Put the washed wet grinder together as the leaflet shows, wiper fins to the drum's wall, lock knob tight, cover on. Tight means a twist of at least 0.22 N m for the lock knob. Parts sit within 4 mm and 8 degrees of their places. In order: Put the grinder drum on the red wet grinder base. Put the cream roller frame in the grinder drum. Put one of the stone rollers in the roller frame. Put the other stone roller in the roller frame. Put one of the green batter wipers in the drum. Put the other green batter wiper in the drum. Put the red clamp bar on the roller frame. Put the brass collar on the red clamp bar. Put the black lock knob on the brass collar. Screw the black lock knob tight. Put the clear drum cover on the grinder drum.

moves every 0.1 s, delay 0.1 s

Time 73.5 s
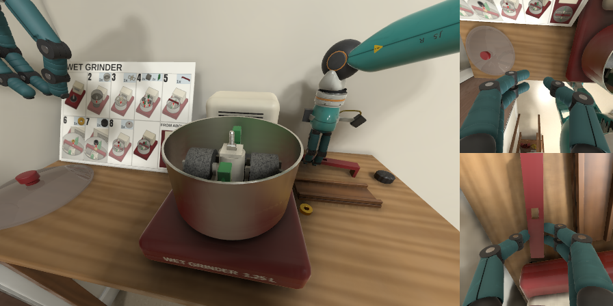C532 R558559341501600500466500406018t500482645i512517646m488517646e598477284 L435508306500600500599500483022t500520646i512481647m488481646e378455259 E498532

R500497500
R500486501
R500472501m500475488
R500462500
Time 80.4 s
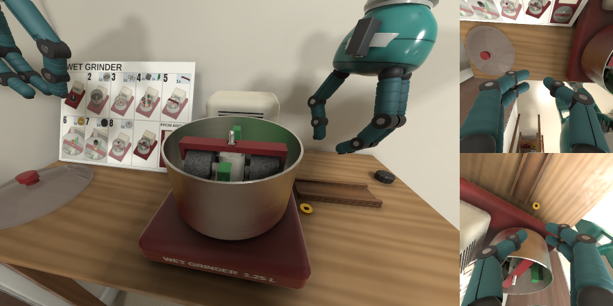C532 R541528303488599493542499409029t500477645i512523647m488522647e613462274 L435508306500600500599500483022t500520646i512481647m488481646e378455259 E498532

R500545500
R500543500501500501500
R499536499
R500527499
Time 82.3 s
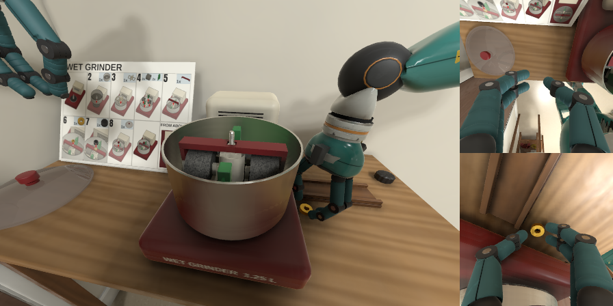C532 R541563303489599493543499410029t500477645i512523647m488522647e610481275 L435508306500600500599500483022t500520646i512481647m488481646e378455259 E498532

Rt500499500
Rt500503500i500495500m500496500
Rt500504500m500495500
Ri500495500m500495500
Rt500501500i500498499m500499500
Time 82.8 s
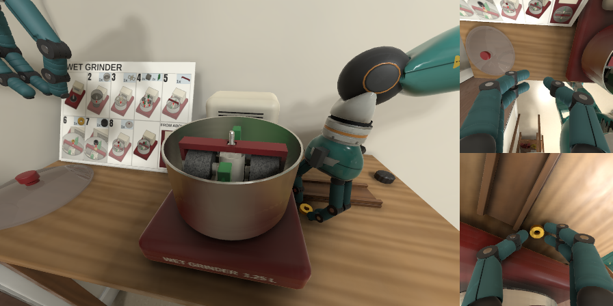C532 R541564303489599493543499410024t500479645i512520647m488520647e610481275 L435508306500600500599500483022t500520646i512481647m488481646e378455259 E498532

Rt500504499i500496499m500497499
Rt500501500i500498500m500499500
Rt500504499i500497499m500497499
R502500496t500498501i500501501m500501501
R504500491t500499501m500501501
R505500488t500499501
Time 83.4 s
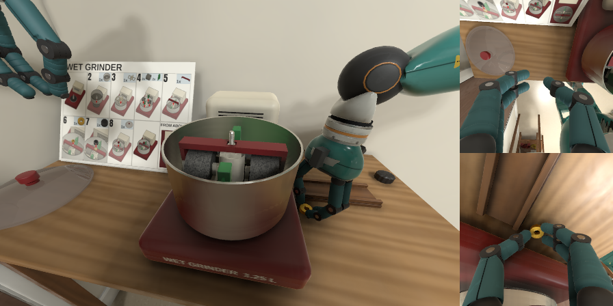C532 R541563303489599493543499410016t500483645i512515646m488516646e610481275 L435508306500600500599500483022t500520646i512481647m488481646e378455259 E498532

R505500487i500501500e507495495
R505500488
R504500489
R504501488
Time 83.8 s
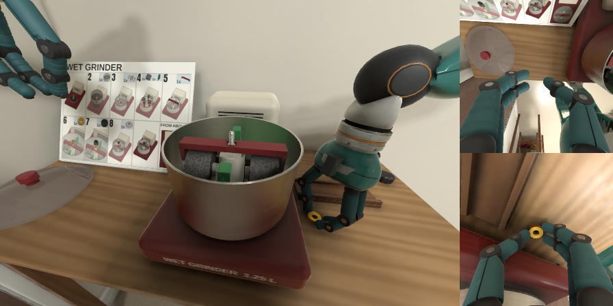C532 R543563297489599494543499410019t500482646i512517647m488518647e613480273 L435508306500600500599500483022t500520646i512481647m488481646e378455259 E498532

R504500489t500496500i500504500m500503500
R503500493t500494500i500506500m500505500
Rt500495500i500505500
hold
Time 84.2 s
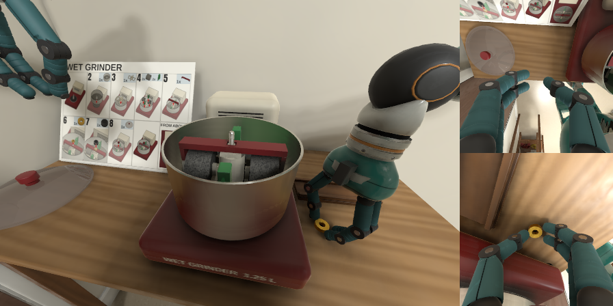C532 R545564293489599493543499410024t500479646i512520647m488520647e615479271 L435508306500600500599500483022t500520646i512481647m488481646e378455259 E498532

R500498501
R500490501
R500482500
R500480500
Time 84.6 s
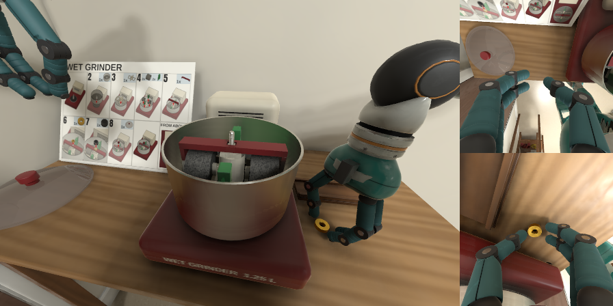C532 R545562293489599493543499410030t500476646i512522647m488522647e616478270 L435508306500600500599500483022t500520646i512481647m488481646e378455259 E498532

R500482500
R500489500
hold
hold
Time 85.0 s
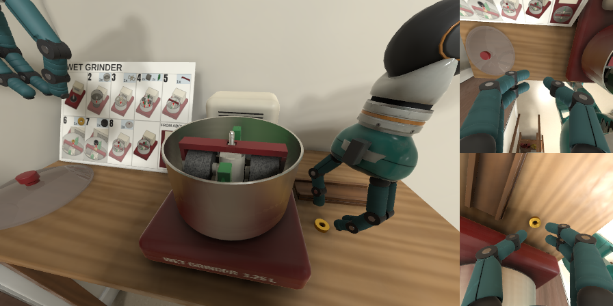C532 R545555293489599494543499409030t500476646i512523647m488522647e617475270 L435508306500600500599500483022t500520646i512481647m488481646e378455259 E498532

hold
Rt500498501i500503501m500503501
Rt500485504i500515503m500515503
Rt500469504i500530503m500530503
Rt500456500i500542500m500544500
Rt500466497i500538497m500534497
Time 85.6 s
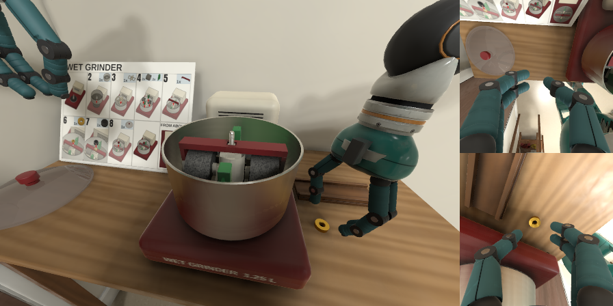C532 R545555293489599493543499410057t500462650i512536650m488536650e617475270 L435508306500600500599500483022t500520646i512481647m488481646e378455259 E498532

Ri500524496m500523495
Rt500490497
Rt500495498
hold
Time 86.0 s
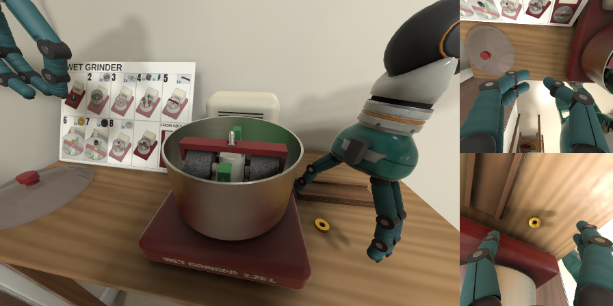C532 R545555293489599493543499410126t500428647i512573647m488571647e617475270 L435508306500600500599500483022t500520646i512481647m488481646e378455259 E498532

Rt500508499i500492499m500492500
Rt500512500i500488500m500488500
R500501500501501499500t500512500i500489500m500488500
Rt500509500i500489500m500489500
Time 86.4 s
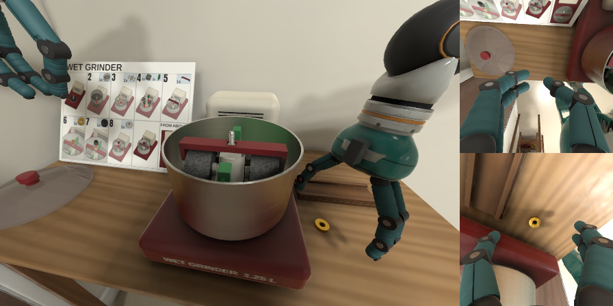C532 R545555293489599493543499410116t500433646i512566647m488565647e617475270 L435508306500600500599500483022t500520646i512481647m488481646e378455259 E498532

R500501500501501499500t500506500i500489500m500489500
R500501501501501498500t500505500i500489500m500488500
R499501500500501498500t500505500i500489500m500489500
R499501500500501498500t500507500i500489497m500488495
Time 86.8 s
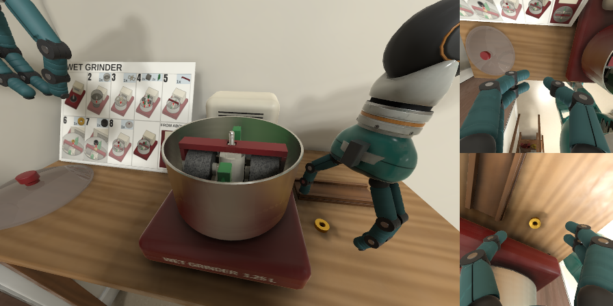C532 R545555293491599495541499409093t500443646i512553647m488552647e616475271 L435508306500600500599500483022t500520646i512481647m488481646e378455259 E498532

R500502500501501498500t500508499i500489492m500488490
R500502500501501498500t500508500i500488487m500487485
R500501500501501498500t500509496i500488486m500489488
R500501500501501499500t500509493i500489491m500491493
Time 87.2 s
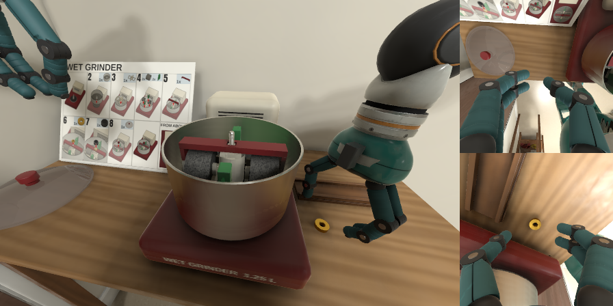C532 R545556293494600496540499408068t500451646i512537640m488535637e615476272 L435508306500600500599500483022t500520646i512481647m488481646e378455259 E498532

R499501500501501499500t500509490i500497496m500497498
R500501500501502498500t500512487i500497499m500497500
R500501500t500511490i500497500m500498500
R500501500501501498500t500508494i500497500
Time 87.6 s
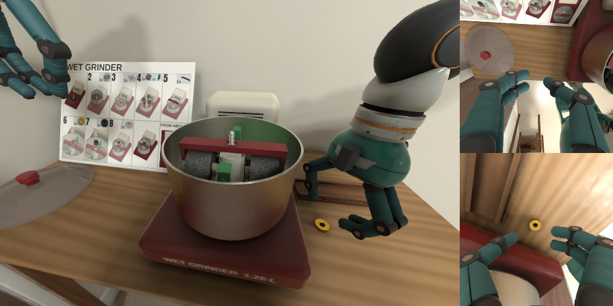C532 R545556293496600498538499407047t500464635i512529631m488528631e614476272 L435508306500600500599500483022t500520646i512481647m488481646e378455259 E498532

R500501500t500497504i500498499m500498499
R499501500501501499500t500494504i500499500m500499500
R499501500500501499500t500500499
R500501500500501499500
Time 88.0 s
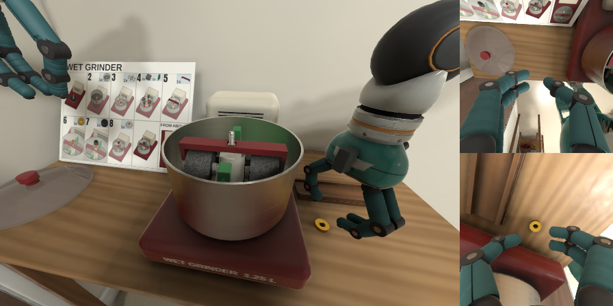C532 R545557293499600499536500407043t500466633i512526630m488526630e613477273 L435508306500600500599500483022t500520646i512481647m488481646e378455259 E498532

R500501500t500504497
R500501500501500499500
R500501500501500498500t500503500
hold
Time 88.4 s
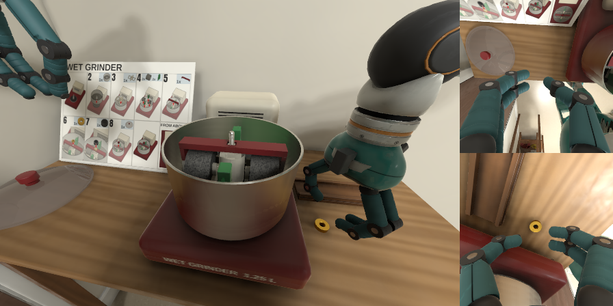C532 R545557293500600499535500406039t500470630i512526631m488526631e613477274 L435508306500600500599500483022t500520646i512481647m488481646e378455259 E498532

R500501500500501499500
hold
hold
hold
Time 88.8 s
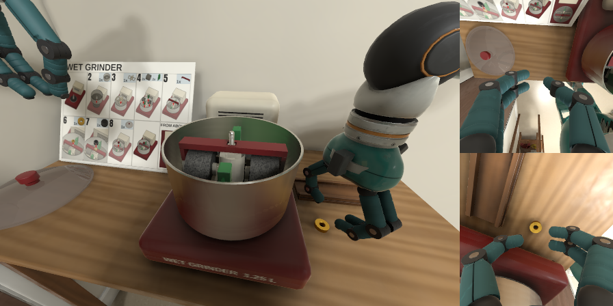C532 R545558293502600500535499406036t500473630i512526631m488526631e612477274 L435508306500600500599500483022t500520646i512481647m488481646e378455259 E498532

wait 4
R500508500
R500517500
R499519500500500501500e497508501
R499515501
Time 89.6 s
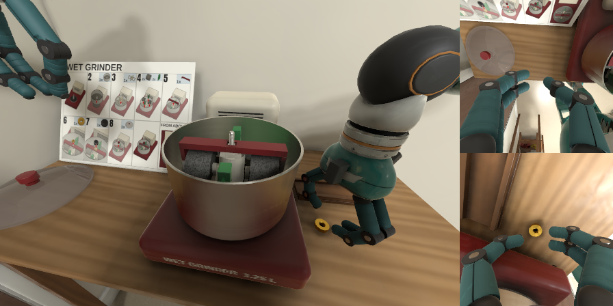C532 R545562293501600500535499406036t500473630i512526631m488526631e611479274 L435508306500600500599500483022t500520646i512481647m488481646e378455259 E498532

R500512501
R500509500
hold
R500501500
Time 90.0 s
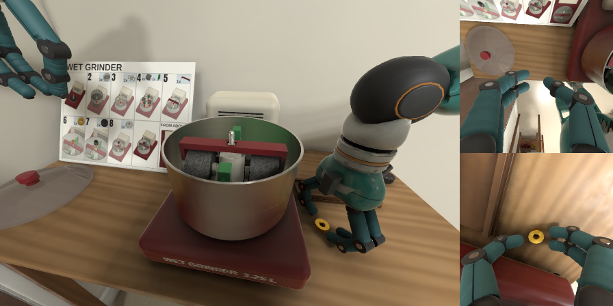C532 R544567294501600500535500406036t500473630i512526631m488526631e611482274 L435508306500600500599500483022t500520646i512481647m488481646e378455259 E498532

Rt500504499i500496500m500496500
Rt500505499i500495500m500495500
Ri500495500m500495500
Rt500503500i500495500m500495500
Rt500502500i500495500m500495500
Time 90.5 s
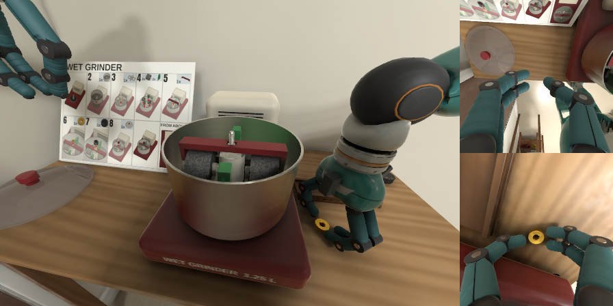C532 R544567294501600500535500406028t500477629i512522631m488521631e611482274 L435508306500600500599500483022t500520646i512481647m488481646e378455259 E498532

Rt500502500i500495500m500495500
Rt500503500i500495500m500495500
Rt500504500i500495500m500495500
Rt500504500i500495500m500495500
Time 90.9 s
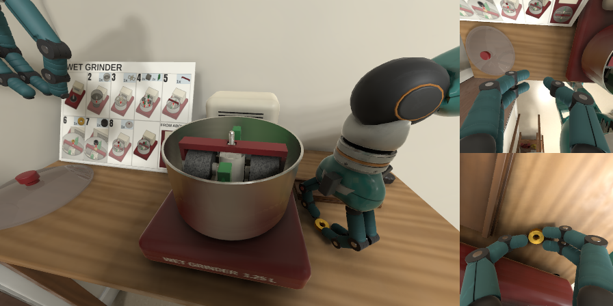C532 R545567294501600500535500406020t500479629i512516631m488516631e611482274 L435508306500600500599500483022t500520646i512481647m488481646e378455259 E498532

Rt500504500i500495500m500495500
Rt500499500i500499500m500499500
Rt500502498i500498498m500498498
Rt500503497i500498498m500498498
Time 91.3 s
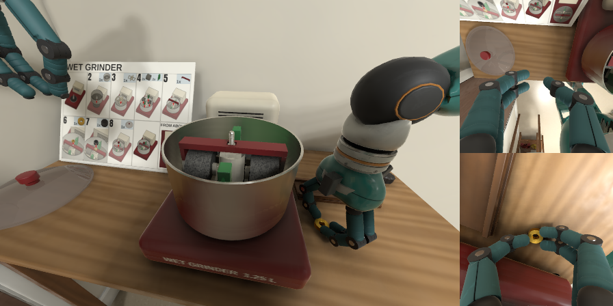C532 R545567294501600500535500406014t500481630i512513631m488513631e611482274 L435508306500600500599500483022t500520646i512481647m488481646e378455259 E498532

hold
Rt500505498i500497499m500497499
hold
hold
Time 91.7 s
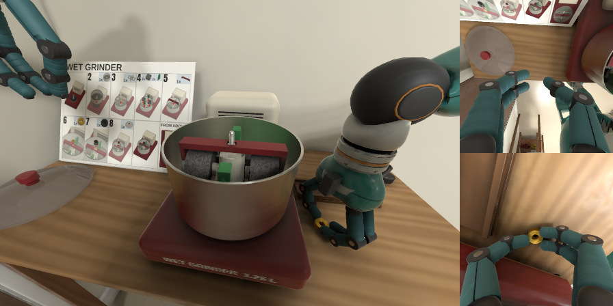C532 R545567294501600500535500406015t500481629i512513631m488513631e611482274 L435508306500600500599500483022t500520646i512481647m488481646e378455259 E498532

R500496500m500496498
R500491500
R500486500
R500481500
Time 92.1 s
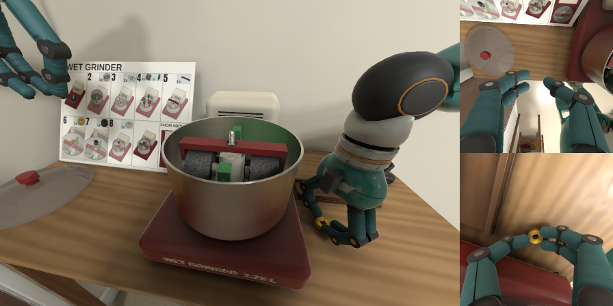C532 R544565294501600500535500406014t500482630i512513631m488513631e611481274 L435508306500600500599500483022t500520646i512481647m488481646e378455259 E498532

R501472500
R500463500
R500458501
R500458501
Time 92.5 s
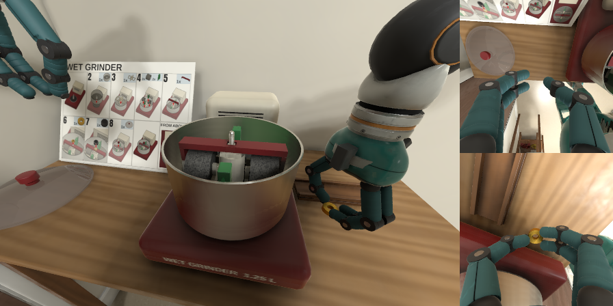C532 R544553294501600500535500406014t500482630i512513631m488513631e613474274 L435508306500600500599500483022t500520646i512481647m488481646e378455259 E498532

R499458501499499499500e501474501
R496458501499497499500e498474502
R491459502500494500500
R485460503500490500500
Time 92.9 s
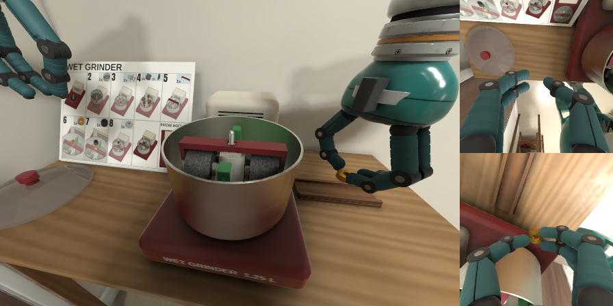C532 R544534294501600500536499407014t500482630i512513631m488513631e613464274 L435508306500600500599500483022t500520646i512481647m488481646e378455259 E498532

R476465505499483500500
R467468508500477500500
R459475509500471500500
R453481510500467500500
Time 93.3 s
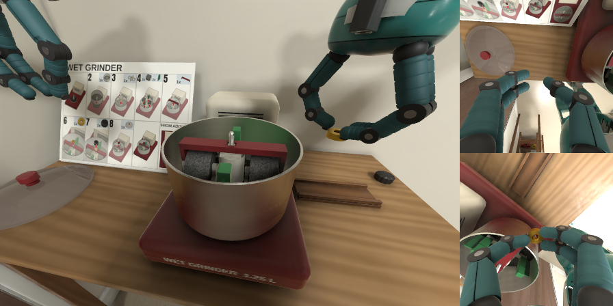C532 R534519296501600500558500418014t500482630i512513631m488513631e606457280 L435509306500600500599500483022t500520646i512481647m488481646e378455259 E498532

R451487510500466500500
R451492510500466500500
R456499509500469500500
R464505507500475500500
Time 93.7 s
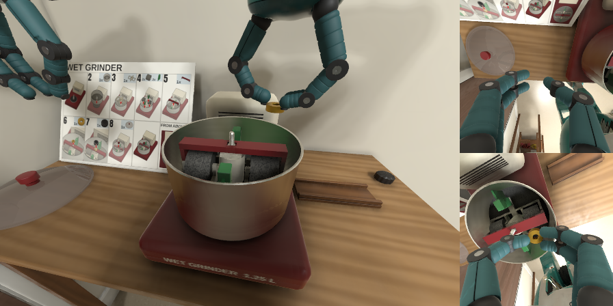C532 R510512301501600499593499463014t500482630i512513631m488513631e581457291 L435509306500600500599500483022t500520646i512481647m488481646e378455259 E498532

R478513504501484501500
R489517502501492501500
R497512501500497500500
R499504500
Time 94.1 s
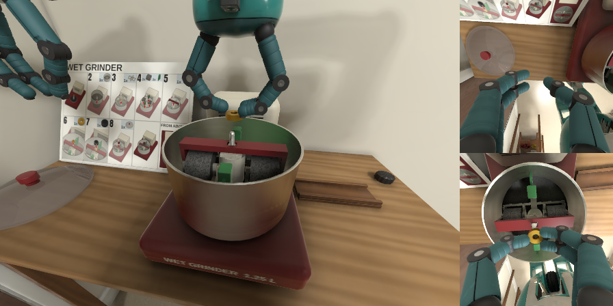C532 R502517303501600500598499483014t500482630i512513631m488513631e575460293 L435509306500600500599500483022t500520646i512481647m488481646e378455259 E498532

hold
R500500500501500501500
hold
R500500500500500500500
